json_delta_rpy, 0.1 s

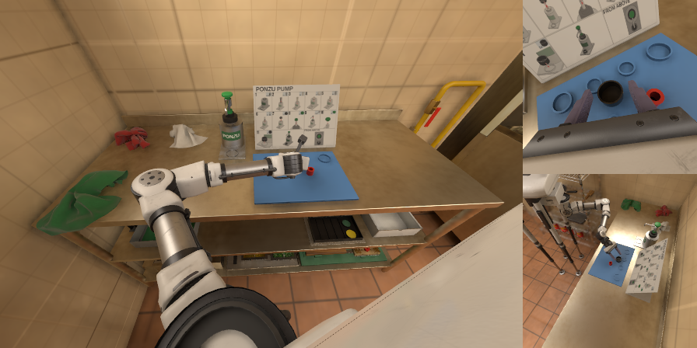R 713 -398 944, 62 -53 -58, -64 -77 1, 64. Base. Head -24 44. Camera 245 -33 1420, 65 -29 -70, -41 -91 0

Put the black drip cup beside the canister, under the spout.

{"arm": {"position": {"x": 1.5, "y": -0.2, "z": -4.1}}}
